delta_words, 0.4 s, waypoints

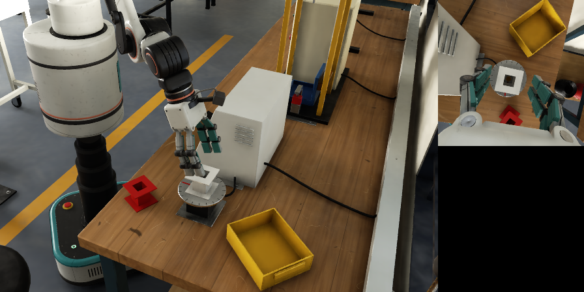R -14 602 761, 31 94 -14, -40 0 -92, 86. Camera 1619, 2 60 80, 100 -4 0

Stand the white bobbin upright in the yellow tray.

R left 2 down 42 away 1 close 1
